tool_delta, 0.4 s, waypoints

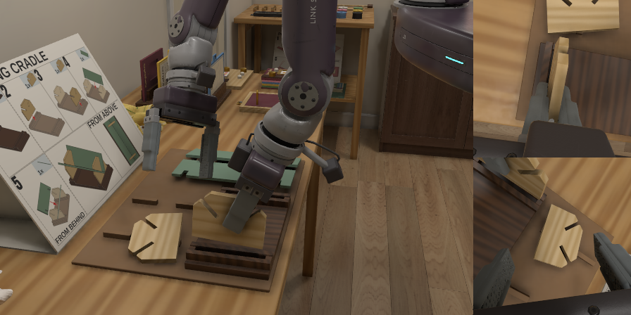R -93 362 773, -9 86 -50, -82 -35 -46, 92. L -1 398 675, -40 91 10, 22 -1 97, 12. Base. Camera 487, 0 41 91, 100 0 0

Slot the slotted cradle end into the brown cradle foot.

R482508525507492533500 L497500506501500500488 B500500500
